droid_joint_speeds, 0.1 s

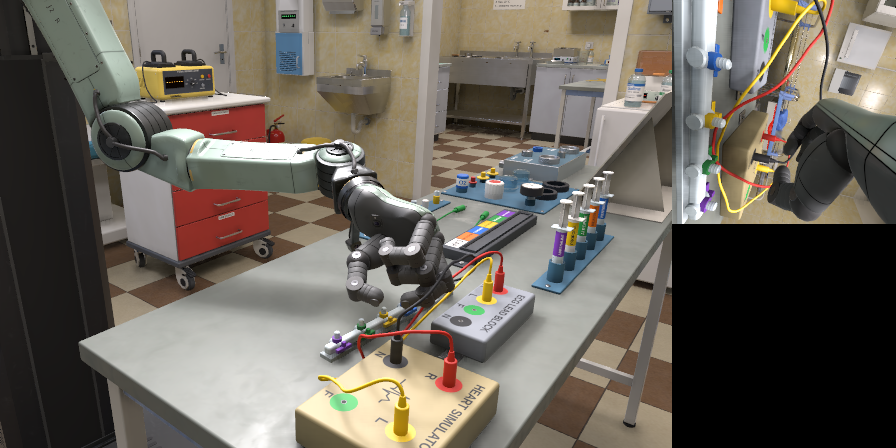R joints -30 18 73 -73 -58 12, 715 116 89, 40 -83 -40, 92 37 14, 9, tips 23 37 129, 23 76 131, 8 53 90, -13 48 80. Torso joints 677. Base. Camera 1053 -318 375, -66 68 -33, 72 70 1

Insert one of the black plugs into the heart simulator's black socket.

[-0.04, -0.11, 0.50, 0.20, -0.16, -0.42, 0.93, 0.000, 0.000, 0.000, 0.000, 0.000, 0.000, 0.000, 0.000, 0.000, 0.000, 0.000, 0.000, 0.000, 0.000, 0.000, 0.00]
